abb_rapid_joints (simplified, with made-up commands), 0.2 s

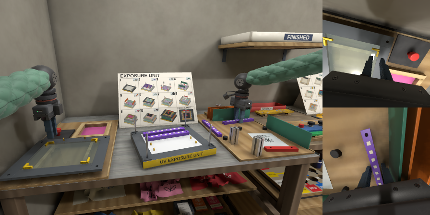R joints 41 66 -60 77 75 -70 -64, 723 -689 22, 0 0 -100, 95 -30 0, 29. L joints 47 15 -40 63 37 -96 91, 948 162 74, 0 1 -100, 91 -41 0, 20. Torso joints 829. Base. Camera 213 161 353, 80 -54 -28, -56 -83 0
T_ROB_R: MoveAbsJ [40.7,65.8,-60.5,77.3,74.8,-69.5,-63.6], v10, fine, tool0;
T_ROB_R: g_MoveTo 28.9;
T_ROB_L: MoveAbsJ [47.4,15.2,-39.5,63.4,37.0,-96.2,91.4], v10, fine, tool0;
T_ROB_L: g_MoveTo 20.2;
Set_torso [828.6];
Set_base [0.0,0.0,0.0];

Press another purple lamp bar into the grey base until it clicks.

T_ROB_R: MoveAbsJ [40.8,65.8,-60.4,77.2,74.9,-69.6,-63.7], v10, fine, tool0;
T_ROB_R: g_MoveTo 0.0;
T_ROB_L: MoveAbsJ [47.5,15.2,-39.5,63.4,37.0,-96.2,91.4], v10, fine, tool0;
